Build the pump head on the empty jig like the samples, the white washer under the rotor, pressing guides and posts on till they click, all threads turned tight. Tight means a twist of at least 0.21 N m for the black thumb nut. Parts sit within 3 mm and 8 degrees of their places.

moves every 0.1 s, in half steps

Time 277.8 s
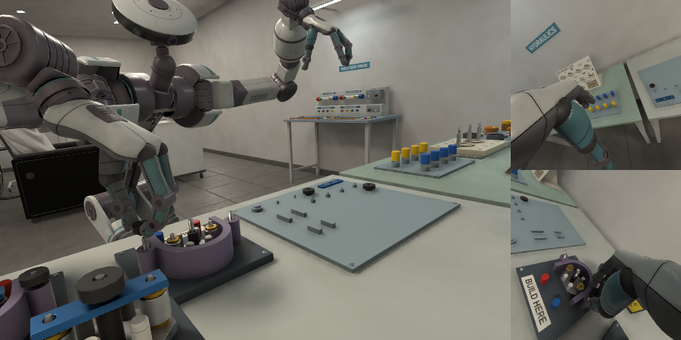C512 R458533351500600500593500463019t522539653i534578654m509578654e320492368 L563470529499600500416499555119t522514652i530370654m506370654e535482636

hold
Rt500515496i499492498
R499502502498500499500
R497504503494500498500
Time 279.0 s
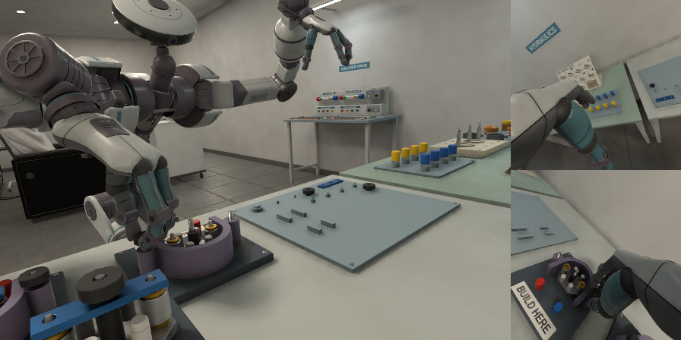C512 R458538351501600501581500442019t520538653i534577654m509578654e320491368 L563470529499600500416499555119t522514652i530370654m506370654e535482636

R501504498500564500500
R501502498500560500500
R501502498499546502500
R501502498499528502500
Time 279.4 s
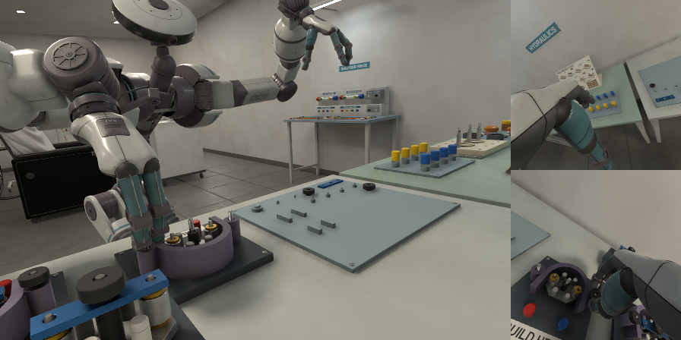C512 R458538351501600500555500417019t520538653i534576654m509578654e327488364 L563470529499600500416499555119t522514652i530370654m506370654e535482636

R500502500499516502500
R500502500500510500500
hold
R501502498502502501500
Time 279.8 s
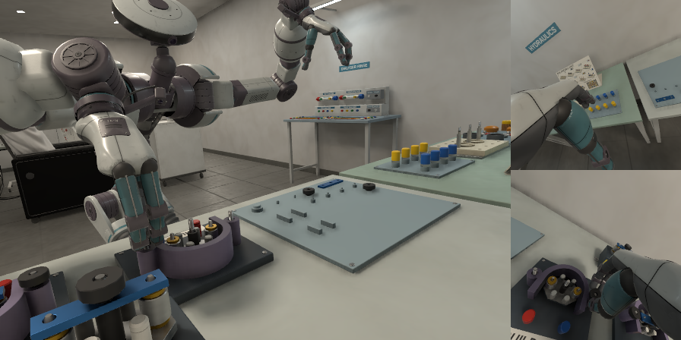C512 R458538351501600500548500412019t520538653i534576654m509578654e329488363 L563470529499600500416499555119t522514652i530370654m506370654e535482636

hold
Rt503517495i498494498
hold
hold
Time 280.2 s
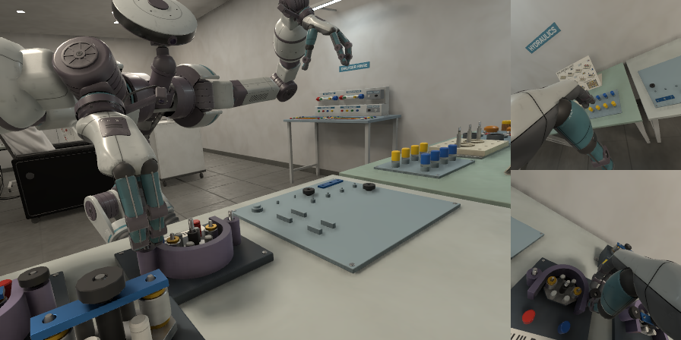C512 R458538351500600500548500412019t521538653i534577654m509578654e329487363 L563470529499600500416499555119t522514652i530370654m506370654e535482636

Rt501509498i500497499m500496499
R500502500t499500500i501500500m500500501
Rt499499500m500501500
Ri500501500
Rt500499500m500501500
R500502500i499502500m500502500
Rt500495500i500506500m500506500
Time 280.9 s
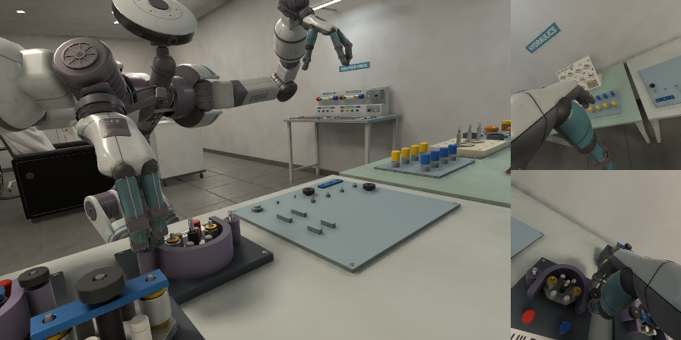C512 R458538351500600501548500412024t520535653i534579654m509580655e329487363 L563470529499600500416499555119t522514652i530370654m506370654e535482636

Rt501494500i499507500m500507500
Rt501496500m500505500
Rm500501500
R511500496
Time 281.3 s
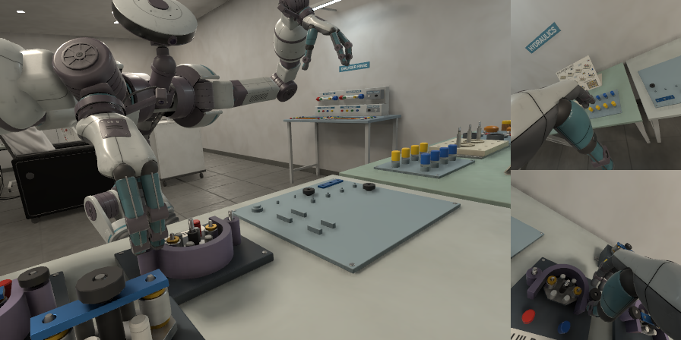C512 R458538351500600501548500412035t521531653i533585654m509586654e329487363 L563470529499600500416499555119t522514652i530370654m506370654e535482636

R530498487
R538498480
R534500474
R521502467t500506499
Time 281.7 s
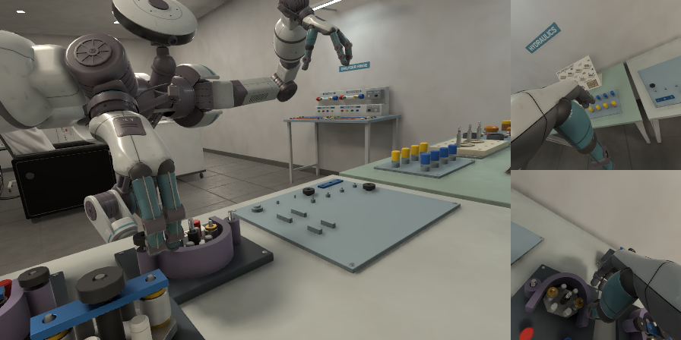C512 R464538348500600501548501412040t522525654i533585654m509585654e336485359 L563470529499600500416499555119t522514652i530370654m506370654e535482636

R507500461t498508499
R490500462t496508499
R472502468t493507499
R461502484t490503499
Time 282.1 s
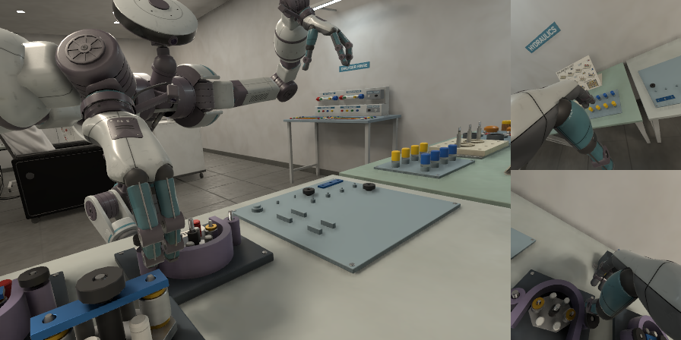C512 R465538342500600501548501412031t527534653i533585654m509585654e335486360 L563470529499600500416499555119t522514652i530370654m506370654e535482636

R459502504t491499500
R467502522t494495501
R479502533t497492501
R495502536499500502500t500490502
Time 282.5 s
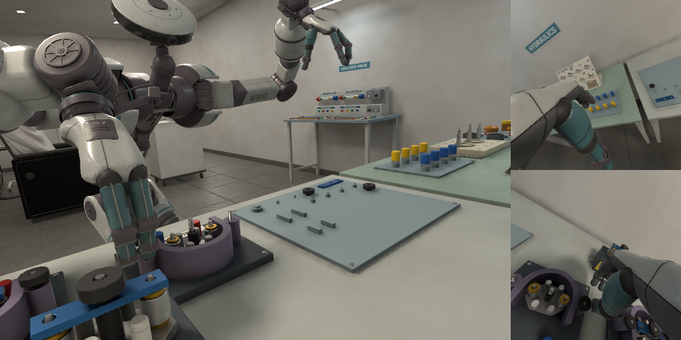C512 R457538343501600501548500412026t516539651i533585654m509585654e328488363 L563470529499600500417499555119t522514652i530370654m506370654e535482636

R509502535t503489502
R524502527t507491502
R535502515t509496501
R535502499t510500501
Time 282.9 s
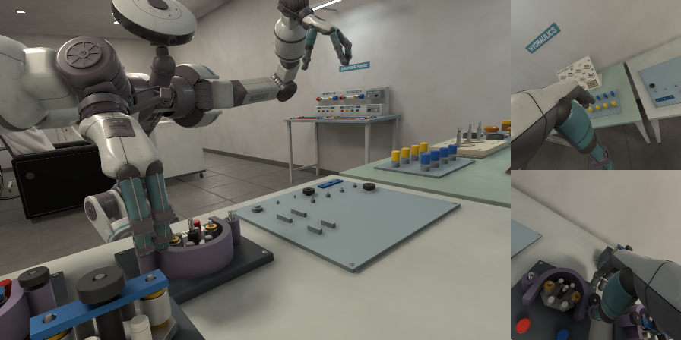C512 R461538349500600500548500412042t517523654i533585654m509585654e333486361 L563470529499600500416499555119t522514652i530370654m506370654e535482636

R530500484t508505500
R518500470t505507499
R507500461t502509499
R492502464t499508499
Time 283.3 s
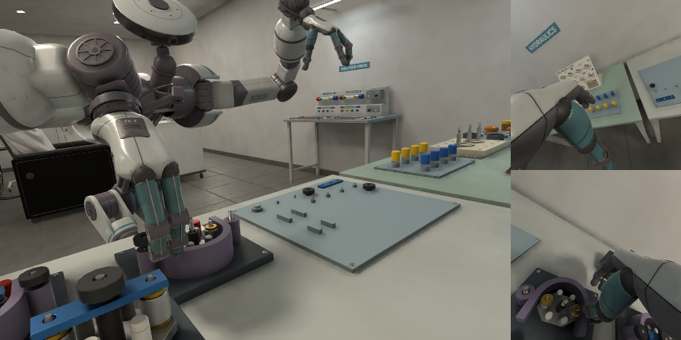C512 R466538344500600500548500412039t528526654i533585654m509585654e337485359 L563470529499600500416499555119t522514652i530370654m506370654e535482636

R474502472t495507499
R462502485t493504499
R459502504t491499500
R466502521t491494501
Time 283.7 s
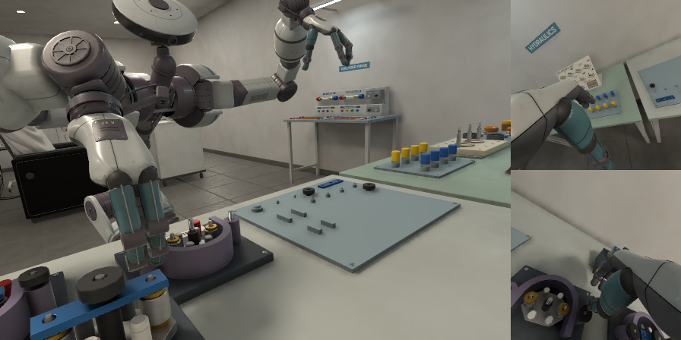C512 R460538340500600500547500412024t525541651i533585654m509585654e331487362 L563470529499600500416499555119t522514652i530370654m506370654e535482636

R478504534t493490502
R494504537t497486503
R511502536t501486503
R524502527t506488502
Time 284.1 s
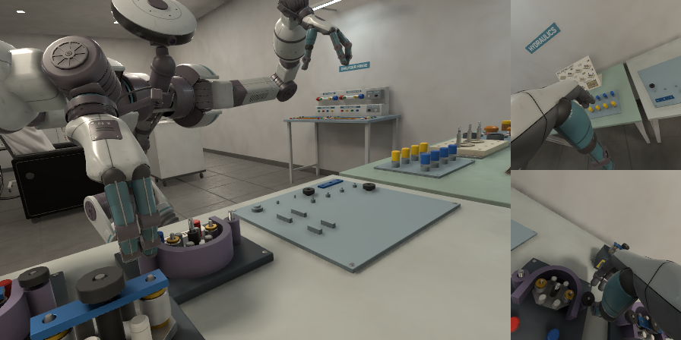C512 R457538346500600500548500412032t513533652i533585654m509585654e329487363 L562469529499600500417499555119t522514652i530370654m506370654e535482636

R534502516t509494501
R535502499t509500501
R530500484t507504500
R519500472t504507500
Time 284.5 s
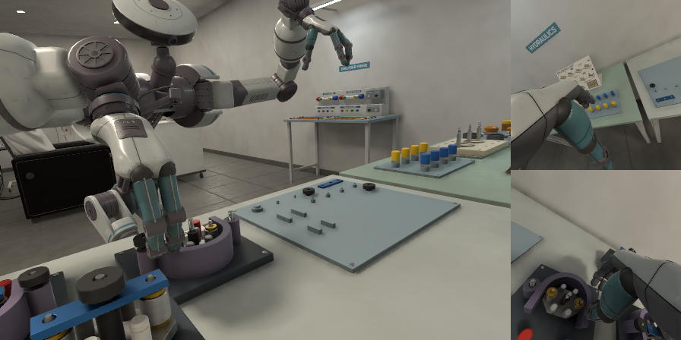C512 R464538348500600500548500412043t522522654i533585654m509585654e336486359 L563470529499600500416499555119t522514652i530370654m506370654e535482636

R508500464t501509499
R492500464t499510499
R474500469t495509498
R461502484t492505499
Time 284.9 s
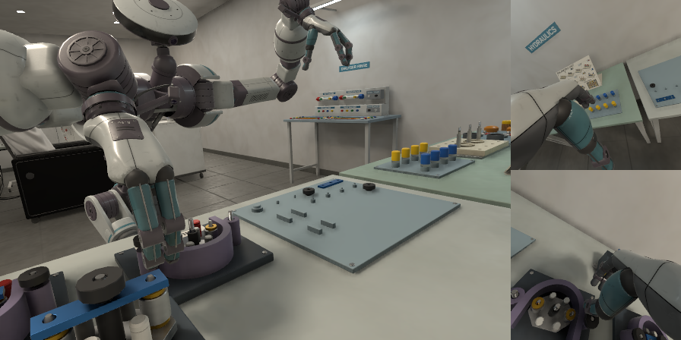C512 R464538341500600500547500412031t529534653i533585654m509585654e335486360 L563470529499600500416499555119t522514652i530370654m506370654e534482636

R458502506t491501500
R466504524t492496501
R479504533t494491501
R494504537t498487502
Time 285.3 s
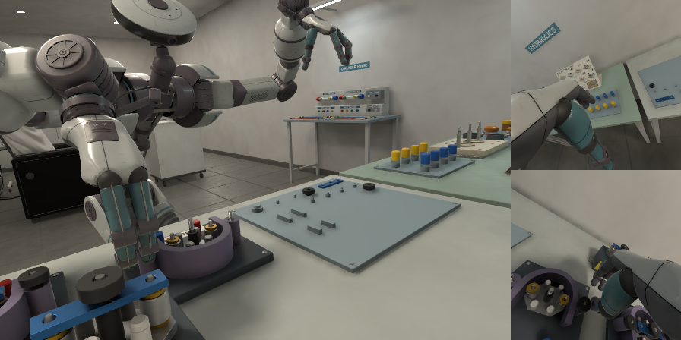C512 R457538343500600500547500412024t517541651i533585654m509585654e329488363 L563470529499600500417499555119t522514652i530370654m506370654e535482636

R510502538t501486502
R515502532t506487503
R507502525t509493502
R497500516t508498501
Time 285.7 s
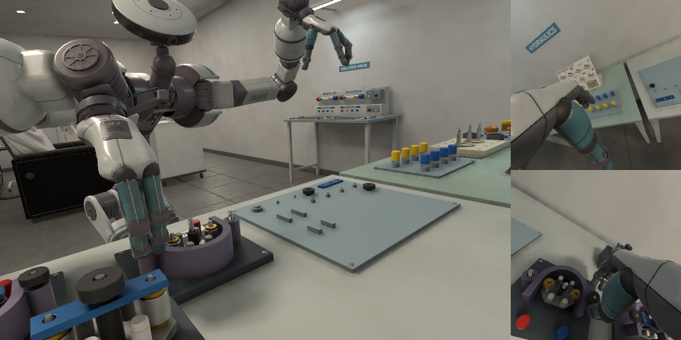C512 R459539349500600500548500412039t517526653i533585654m509585654e330487362 L563470529499600500416499555119t522514652i530370654m506370654e535482636

R493500508t504503500
R496500505t501506499
hold
hold
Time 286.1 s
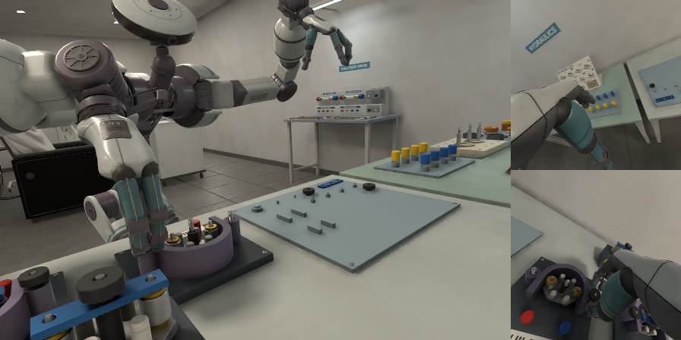C512 R458539351500600500548500412036t522529653i533585654m509585654e330487362 L563470529499600500416499555119t522514652i530370654m506370654e535482636

hold
hold
R499500502
hold
